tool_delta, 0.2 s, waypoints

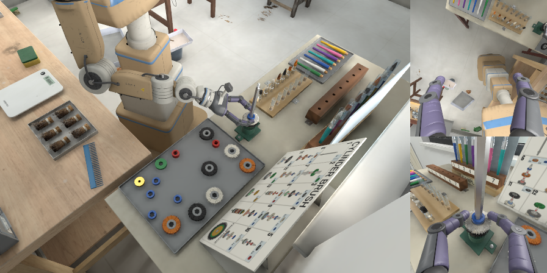R 156 709 557, 91 40 -11, -12 0 -99, 34, tips 0 -25 146, 0 25 147. L 197 325 1037, 0 100 0, -37 0 -93, 126, tips 0 75 146, 0 -74 147. Base. Camera 804, 0 83 55, 100 -1 0

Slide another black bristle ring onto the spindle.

R497500485500500500514t500491500i500509499 L500500500500500500500 B500500500
